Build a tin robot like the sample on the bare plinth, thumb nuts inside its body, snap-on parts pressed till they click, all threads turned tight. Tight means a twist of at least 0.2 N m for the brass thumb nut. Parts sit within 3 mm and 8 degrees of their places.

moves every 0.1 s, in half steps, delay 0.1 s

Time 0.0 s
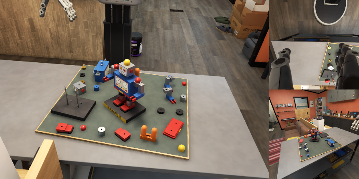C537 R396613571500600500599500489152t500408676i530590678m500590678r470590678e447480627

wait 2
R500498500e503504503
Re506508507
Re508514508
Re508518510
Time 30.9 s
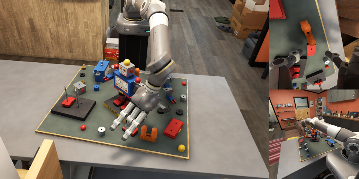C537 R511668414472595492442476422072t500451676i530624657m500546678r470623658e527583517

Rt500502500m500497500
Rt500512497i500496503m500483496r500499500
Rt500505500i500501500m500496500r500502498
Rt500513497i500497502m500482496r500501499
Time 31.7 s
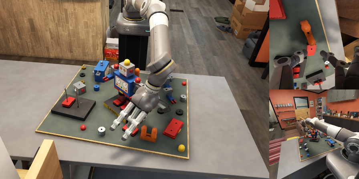C537 R511668414472595492442476422043t500465676i530625657m500532678r470624658e527583517

Rr500501499
hold
R500502500
R500506500
R498512500502500502500
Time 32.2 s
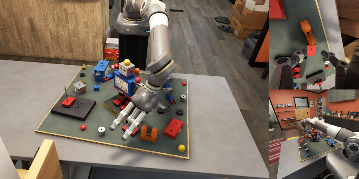C537 R511668414472595492442476422046t500464676i530625657m500533678r470625657e527583517

R498520500
R498526500
R498530500502500502500
R498528500
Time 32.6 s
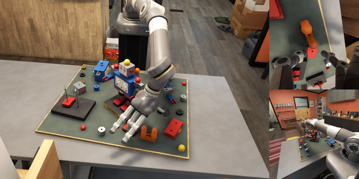C537 R510673414471595493442476422046t500464676i530625657m500533678r470625657e527587516

R498524498
R500516498
R500512500
R500508500
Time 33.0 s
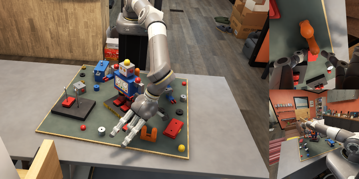C537 R510677414470595494442477422046t500464676i530625657m500533678r470625657e526593515

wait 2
Rt500504500m500496500
R500504500
Rm500496500
Rt500504500m500496500
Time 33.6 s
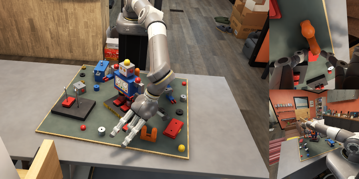C537 R510678414471595494442477422040t500467676i530625657m500530678r470625657e526593515

Rt500504500m500496500
Rt500504500m500496500
Rt500504500m500496500
Rt500499500m500499500
Rt500502500i500499501m500496499r500498501
Rt500504499i500496503m500493498r500494505
R498502498t500505499i500493506r500493506
R497502494498500498500t500506499i500493506r500493506
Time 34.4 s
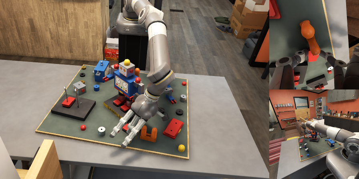C537 R510678414470595494442477422033t500469676i530624658m500525678r470622659e526592515

R495502493495502497500i500492506r500492506
R490502488493506493500i500493505r500492506
R485502480492508489500r500492505
R479502473490508488500i500495503r500494504
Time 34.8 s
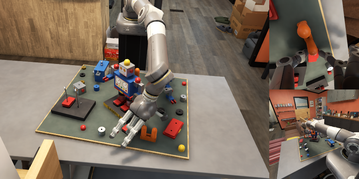C537 R509678413473596491440476424031t500470676i530614666m500524677r470613666e525591515

R477502471488508486500i500495503r500495503
R479502471486506486500i500495503
R477502471486504486500
R475502472488504488500
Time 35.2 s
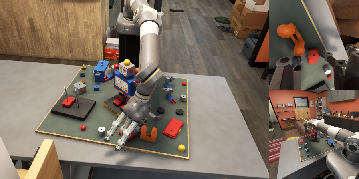C537 R505678407482597484434476429030t500471676i530608669m500524677r470607670e519591514

R473502472488506488500
R476502476488506490500
R478502479490506491500
R485502484493504493500
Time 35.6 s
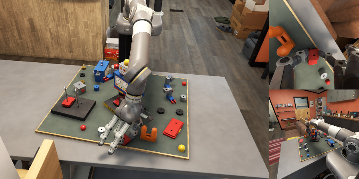C537 R501678401489597477429476434030t500471676i530607670m500524677r470606670e513591514

R488504490495502495500i500499501m500494499
Rt500505498i500496502m500493498r500497502
Rt500506498i500494503m500493498r500495503
Ri500494503m500493498r500494503
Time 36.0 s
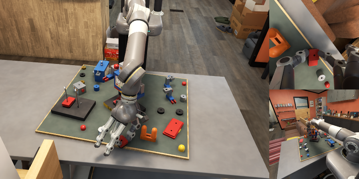C537 R499677399492596473426476437027t500472675i530606671m500522677r470606671e511591514

Rt500506499i500494503m500492498r500494503
Rt500504499i500496502m500494499r500497501
Rt500501500i500501500m500498500r500501499
Rt500499500i500504498m500501500r500504498
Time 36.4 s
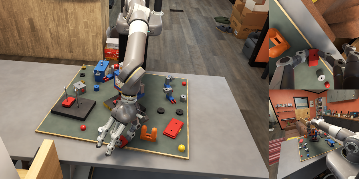C537 R498677399492596473426476437026t500472675i530599674m500522677r470599674e511591514

Rt500498500m500503500
Rt500497500m500504500
Rt500496500m500505500
Rt500486500i500511494m500517501r500510494
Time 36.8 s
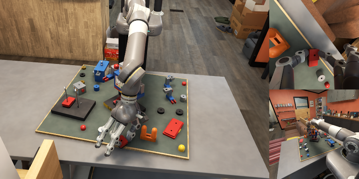C537 R498678399492596473426476437031t500469675i530603672m500524676r470603672e511591514

Rt500475500i500515491m500529501r500514491
Rt500471499i500516489m500524501r500515489
Rt500472499i500509492m500512500r500512491
Rt500477499i500505495m500502500r500508493
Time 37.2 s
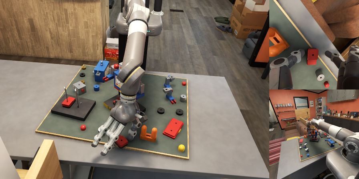C537 R498677399492596473426476437073t500453675i530618663m500549678r470617663e510591514

Rt500481499i500505496r500505496
Rt500485500i500505496
Rr500502499
Rt500491501i500505496
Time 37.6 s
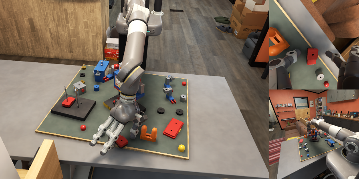C537 R498677399492596473426477437084t500442674i530621661m500549678r470624657e510591514

Rt500492501
R504508501t500494501
R504498501t500495501i500503497
R506482501t500495501r500502498
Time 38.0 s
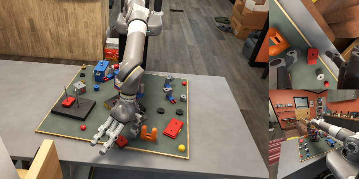C537 R498676399493596474426477436085t500442675i530623659m500549678r470623659e510591514

R509456507500494502500t500498501
R514432514503488504500t500508500
R529420528509476505500t500510500
R541420540513462506500t500510500
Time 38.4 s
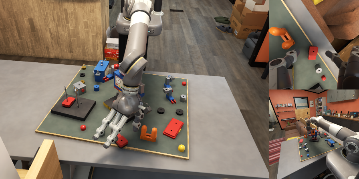C537 R501666401493596475431477431085t500441676i530622659m500549678r470623659e512582515

R544420545516452510500
R544418545518446513500
R532416533519442515500
R517420519519440517500
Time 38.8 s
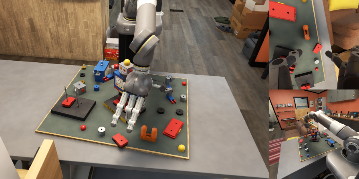C537 R510648410493598483464481409078t500448676i530622659m500549678r470623659e517567520

R499444506517438519500
R488474498514434522500
R477508494511430527500
R472530490507428529500
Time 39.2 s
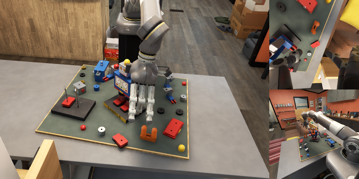C537 R509638411484598487514489402078t500448676i530622659m500549678r470623659e517569519

R469548487503432528500
R467558485500442524500
R466572481497458517500
R470582479496474511500
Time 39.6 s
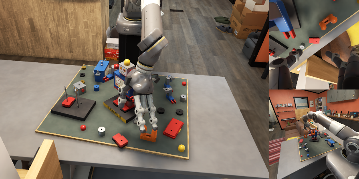C537 R502649408473594479560499420078t500448676i530622659m500549678r470623659e519567520

R470586479
R474578480498498500500
R483558483
R490536489
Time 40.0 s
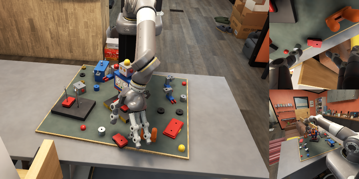C537 R496667404472593476566501425078t500448676i530622659m500549678r470623659e516577516

R495516495
hold
hold
hold
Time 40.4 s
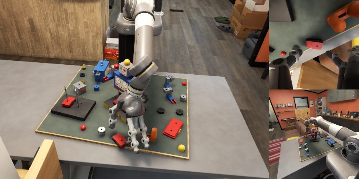C537 R495670403472593476566500425078t500448676i530622659m500549678r470623659e515582515

hold
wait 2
R500506500500502500500
R500514502
R502526502500504500500
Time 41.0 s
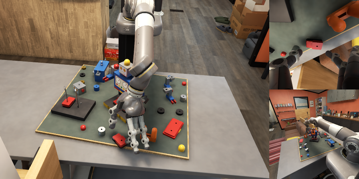C537 R495671403472593476565500424078t500448676i530622659m500549678r470623659e515582515

R502530502500506500500
R500534500
R500528498500502502500
R500520500
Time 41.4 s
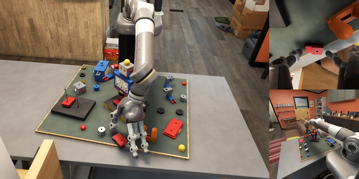C537 R495677403471593477563500422078t500448676i530622659m500549678r470623659e515587514

R502512500
hold
hold
hold
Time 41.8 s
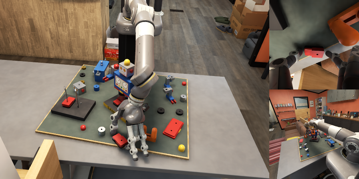C537 R495680403471593477563501422078t500448676i530622659m500549678r470623659e516590514

Rt500505500i500502498m500495501r500502498
hold
Rm500495500
Rt500505500i500503497m500495500
Rt500505500m500495500
Rt500505500m500495500
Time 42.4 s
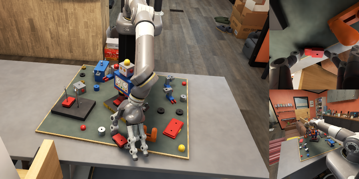C537 R495680403471593477563501422067t500453676i530621660m500544678r470622660e516590514

Rt500505500m500495500
Rt500501500m500498500
Rt500506499i500502498m500491498r500501499
Rt500511498i500498501m500483496r500497502
Rt500515497i500495504m500478495r500493505
Ri500493505r500492506
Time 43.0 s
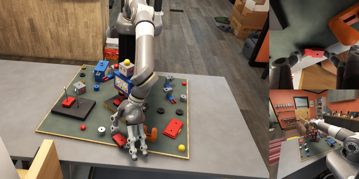C537 R495680403471593477563501422059t500457676i530617664m500539678r470618663e516590514

Rt500515497i500495504m500478495r500495504
Ri500497502r500498501
hold
Ri500500499
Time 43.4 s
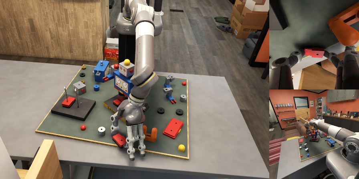C537 R495680403471593477563501422058t500457676i530608670m500539678r470607671e516590514

R500498498500502498500i500501499r500502498
R501494494
R499482492
R491466495502502500500
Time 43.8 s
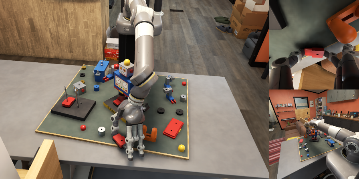C537 R496679402471593478562500421058t500457676i530603673m500539678r470602674e515592514

R478446502500506500500
R463430506500512500500
R453416510500516500500
R446412515500518500500
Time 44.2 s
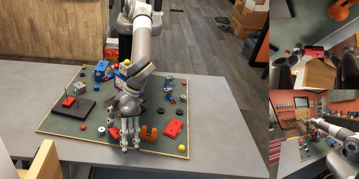C537 R490666402470593479557500418058t500457676i530603673m500539678r470602674e513588514

R443418526500522502500
R442426544500528502500
R443438560502530500500
R443444574502532500500e510410533
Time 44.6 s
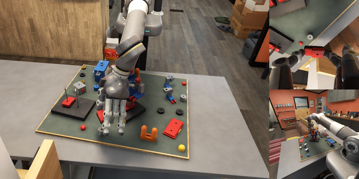C537 R477649410466593485541500409058t500458676i530603673m500539678r470602674e510573517

R441452583502536502500
R441454587502538502500
R439456583502540500500
R435456582502544500500
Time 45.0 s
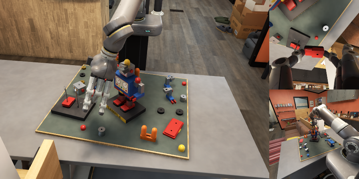C537 R464638428463593494515500401058t500458676i530603673m500539678r470602674e512554525

R434462578502546502500
R438470575502544502500
R450488565504538501500
R467514548504528501500
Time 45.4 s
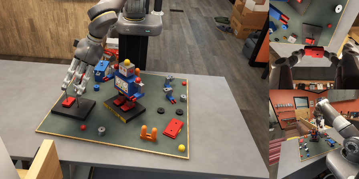C537 R450630445463593506482500402058t500458676i530603673m500539678r470602674e510545530

R483540529502518500500
R492556512
R492552499
R489536494
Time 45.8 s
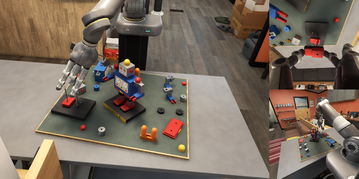C537 R446639450465593511472501404058t500458676i530603673m500539678r470602674e508546530

R489520496
hold
hold
hold
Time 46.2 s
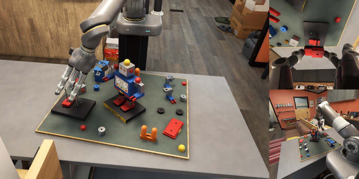C537 R445643450465593512472501404058t500458676i530603673m500539678r470602674e507549528

hold
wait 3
R500502498
R500504498500500498500
R500508500
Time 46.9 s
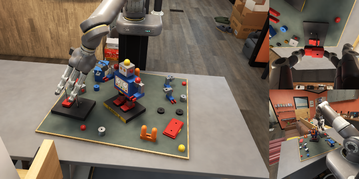C537 R445643449465593511472501404058t500458676i530603673m500539678r470602674e507549528

R498508502498498498500
R500510502498498498500
R502510500498500498500
R502512500
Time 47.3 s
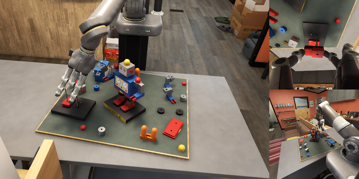C537 R445645450466593510473500404058t500458676i530603673m500539678r470602674e506548528

R500510500
hold
R500504500
R500502500
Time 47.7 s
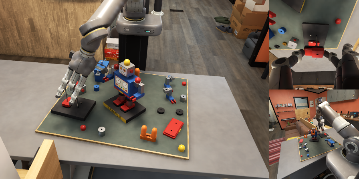C537 R445647450466594510472500404058t500457676i530603673m500539678r470602674e506549528

hold
hold
hold
R500502500
R500504500
